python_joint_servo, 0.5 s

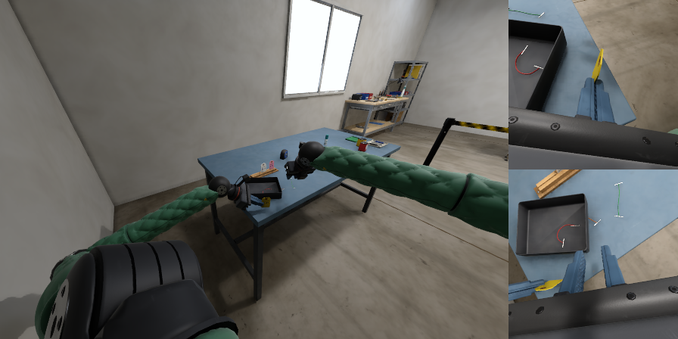R joints 93 -5 -91 89 -112 58 41, 682 458 156, 31 53 -79, 86 -50 0, 24. L joints -34 50 38 133 -103 54 -30, 539 515 46, 73 -38 -56, -57 -80 -20, 1. Torso joints 566. Camera 119 75 553, 58 66 -48, 75 -66 0
right.servo_j([1.615, -0.088, -1.596, 1.547, -1.951, 1.006, 0.719])
right.gripper.move(0.024)
left.servo_j([-0.599, 0.870, 0.661, 2.314, -1.805, 0.945, -0.522])
left.gripper.move(0.001)
torso.move(0.566)

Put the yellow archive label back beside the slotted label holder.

right.servo_j([1.621, -0.085, -1.594, 1.550, -1.941, 1.008, 0.716])
left.servo_j([-0.598, 0.872, 0.665, 2.316, -1.803, 0.949, -0.518])
left.gripper.move(0.000)
torso.move(0.564)
